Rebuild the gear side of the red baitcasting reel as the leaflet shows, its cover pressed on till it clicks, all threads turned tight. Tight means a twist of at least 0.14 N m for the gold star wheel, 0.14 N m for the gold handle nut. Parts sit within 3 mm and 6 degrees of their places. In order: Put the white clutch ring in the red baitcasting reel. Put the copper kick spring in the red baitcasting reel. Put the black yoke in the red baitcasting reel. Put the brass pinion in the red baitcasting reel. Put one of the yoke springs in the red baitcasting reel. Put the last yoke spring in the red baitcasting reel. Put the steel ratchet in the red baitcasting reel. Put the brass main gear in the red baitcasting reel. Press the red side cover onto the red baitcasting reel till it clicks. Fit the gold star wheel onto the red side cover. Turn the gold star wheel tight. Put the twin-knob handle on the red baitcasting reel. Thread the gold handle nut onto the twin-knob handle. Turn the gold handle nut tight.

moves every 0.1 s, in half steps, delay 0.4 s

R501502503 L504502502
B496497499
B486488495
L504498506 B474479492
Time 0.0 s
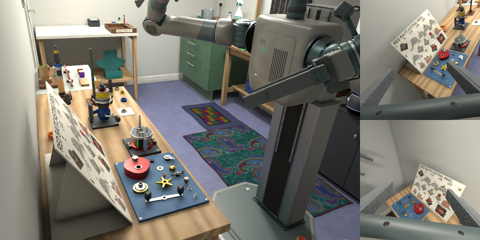C526 R481518504474542413409520536128e473551616 L538552387418553522538522590128e665562370

B468474490
B471476491
B481485494
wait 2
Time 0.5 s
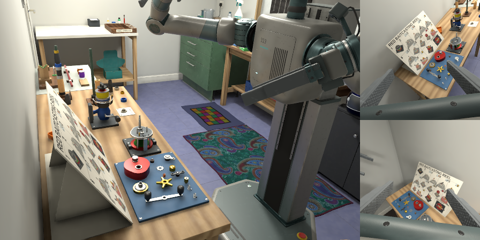C526 R485518517472542413410520538128e480551630 L540552400419553524540522589128e667562380

hold
hold
hold
R506498510
hold
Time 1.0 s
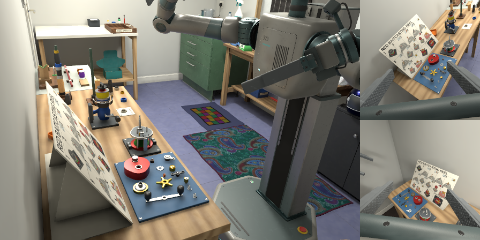C526 R487519522472542414410520539128e483552636 L540553405419553525541521589128e668561385

hold
hold
hold
hold
hold
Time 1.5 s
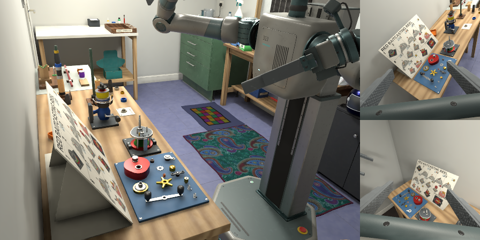C526 R488518524472542414410520539128e483551636 L541552406419553524541521589128e668562385

hold
L502504501
L501508503503498499500
L499516502504496495500e496500498
L496522503507494495500e490506497
L494528504510494494500e490508497
L493534505512492493500e486514498
L490540506513490491500e479516497
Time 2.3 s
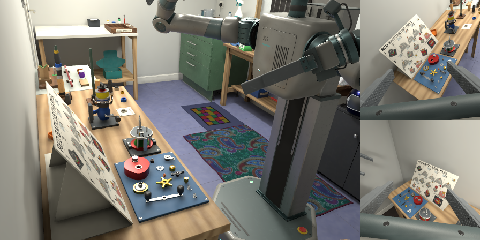C526 R488518524472542414410520539128e483551636 L541553406419553524540520589128e668563385

L487546509514490489500e478520496
L482550514515488487500e471520495
L479554516516488485500e463524494
L476556522519486484500
L473558525519486483500
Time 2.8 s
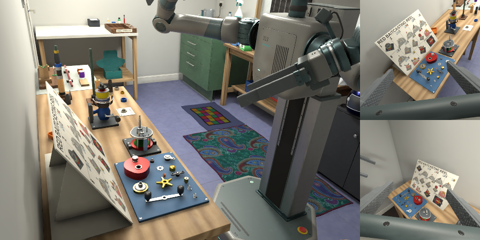C526 R488518524472542414410520539128e483551636 L539560406421556524536510593128e664567384

L467558531518486482500e442528492
L465558536516486481500e437528492
L462558542514486480500e433524492
L461556545514484480500e426518493
L459552549511484481500e423512494
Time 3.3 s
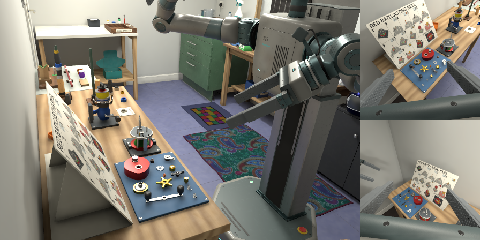C526 R488518524472542414410520539128e483551636 L533572410425562525526493596128e655573383

L458550551509484482500e420506495
L457546553506484483500e418500496
L459542554504482482500e413490496
L462536553501482483500e412482498
L463532549498482486500e412480503
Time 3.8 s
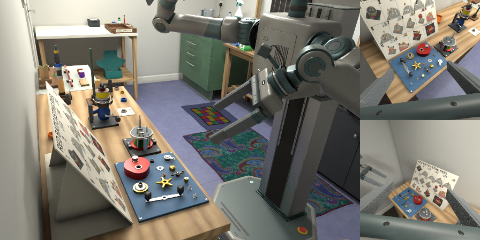C526 R488518524471542414410520539128e483551636 L522586421433571523511479597128e640576381

L465528545495482487500e414472503
L467526542494480488500e415464506
L469522536491480491500e422456505
L472516531489480495500e428454508
L475512526488480497500e428450512
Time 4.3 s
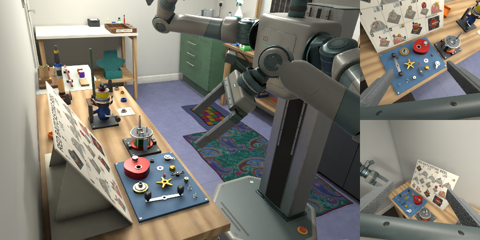C526 R488518524472542414410520539128e483551636 L514593431440578516496477597128e621573381

L479508521487480498500e438448510
L481506516487482498500e440444514
L482502509487482500500e444446515
L485498504486482502500e452448513
L487496500487484505500e460450514
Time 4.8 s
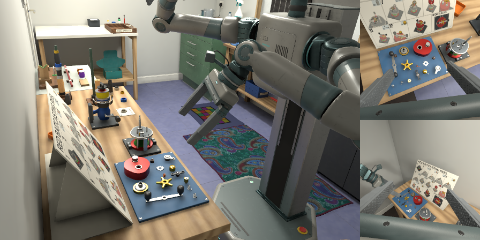C526 R488518524472542414410520539128e483551636 L507598438443582501480485597128e605562382

L490494497488486506500e467456513
L491494496489488504500e472456511
L493494497491490505500e473464514
L494494495491490505500e476466513
L497494496494492504500e481474511
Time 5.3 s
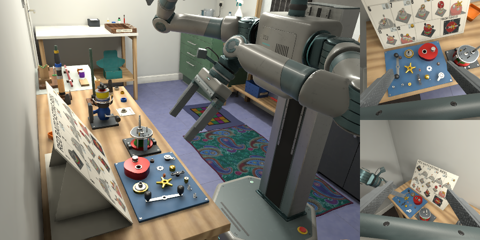C526 R488518524472542414410520539128e483551636 L503597440443581484466494594128e595551385

L497496496494494504500
Le494484504
L501500498
hold
hold
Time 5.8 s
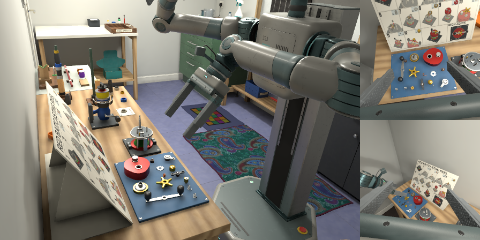C526 R488518524472542414410520539128e483551636 L501596439442577475459499591128e590544387

hold
hold
hold
L504502502
hold
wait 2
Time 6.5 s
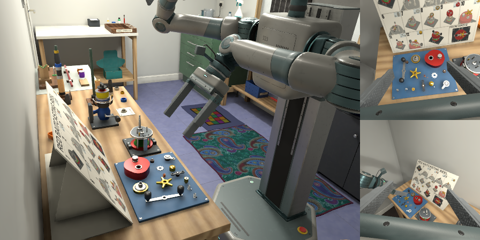C526 R488518524472542414410520539128e483551636 L501596438442577473458500591128e590543388

R504502511 L501492512500496500500
R506502525 L499490526501492498460
R506500552 L496508551502486496460
R509500578 L493538570502482496460
R510500600 L494572573502480496488
R513502612 L494594564502482496500e412550553
R515500609 L498608546502486496500e436562541
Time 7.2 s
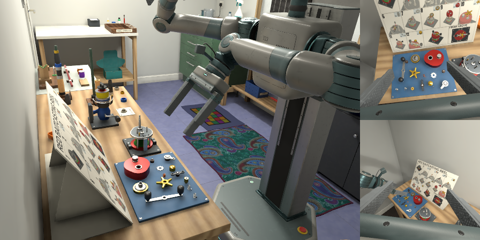C526 R488518526471542414410519539128e485552640 L500595441443577472456500590107e584542390

R513500597 L500616533501492498500
R511500570 L502616519500494500500
R507500545 L501610512e487572514
R505502522 L502588505e493550510
L502564501
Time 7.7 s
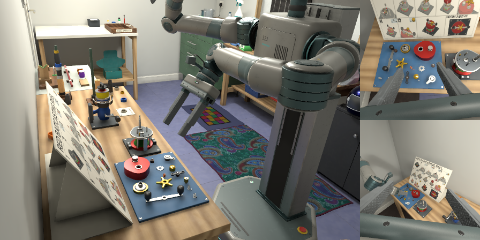C526 R490518549471541414410520539128e499555662 L499612455449579466444500583080e567554401

L502536501
hold
hold
L503500499
hold
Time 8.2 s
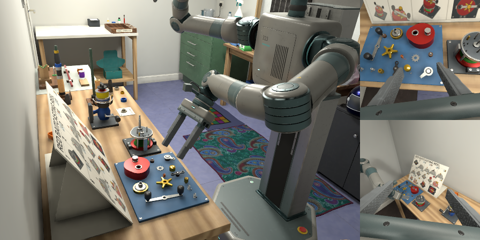C526 R491518557472542414410520539128e505556669 L499633457450579465443500582080e565565404

hold
hold
R505502498
L504500497
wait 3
L500508500500500500460
L499514502500502500460
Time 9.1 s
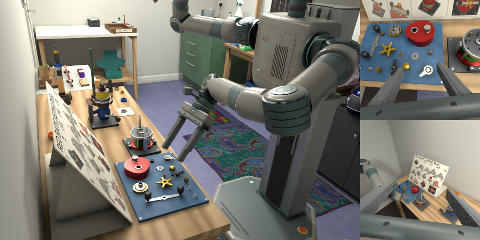C526 R491518557472542414410520539128e505556669 L499633457450579465443500582080e565565403

L500520500501502498460
L502520501500500500472
L503514499500500500500
hold
hold
L503502499500500500486
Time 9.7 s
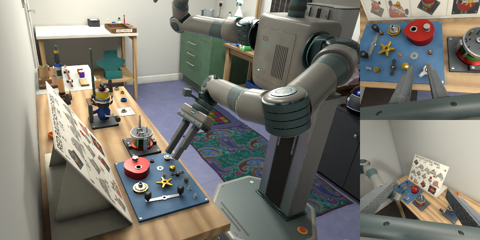C526 R491518557472542414410520539128e505556669 L498636457450579465443500582017e565567404

hold
hold
L501502498
hold
hold
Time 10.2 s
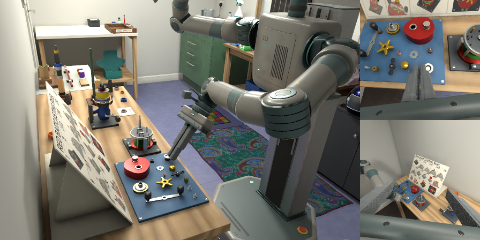C526 R491518557472542414410520539128e505556669 L498637457450579465443500582004e565568404

L501484498
L497460501
L489428508500504500500e492446498
L479406516500510500500
L465394527500516500500
L451394538502520501500
L437402548502526501500e475434524
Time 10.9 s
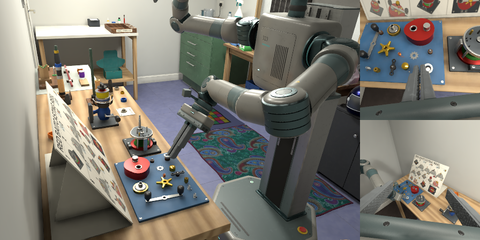C526 R491518557472542414410520539128e505556669 L498632457450579465444500583003e564564404

L425416555500530500500e471440528
L419454559499534502500e470464530
L420498561501534503500
L441550545501526503500
L466584524
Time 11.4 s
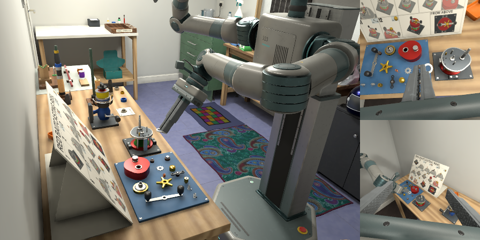C526 R491518557472542414410520539128e505556669 L487610465446580473456500590003e560548407

L489590508
L500570500
L504540500500502500500
Le499504502
hold
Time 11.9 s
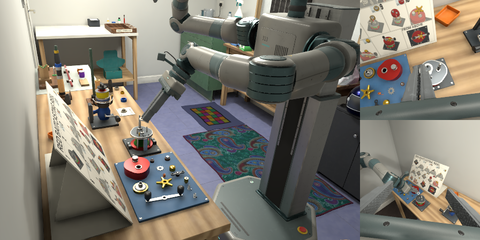C526 R491518557472542414410520539128e505556668 L473615475442580484474500597003e555555412

hold
hold
hold
L501500498500502500500
L502502501500504500500
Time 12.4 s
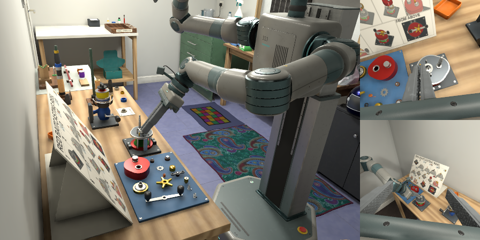C526 R491518557472542414410520539128e505556669 L473622475441580484475500597003e555557412

L502506501
L502510501
L502514501
L502514501
L503500499
hold
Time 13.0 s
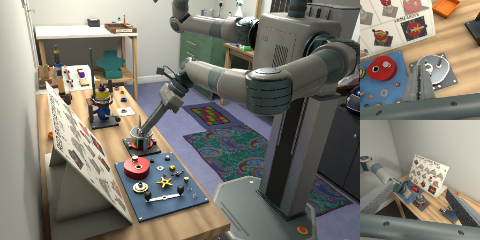C526 R491518557472542414410520539128e505556669 L473623475441580485476501597003e555558412

hold
hold
hold
hold
hold
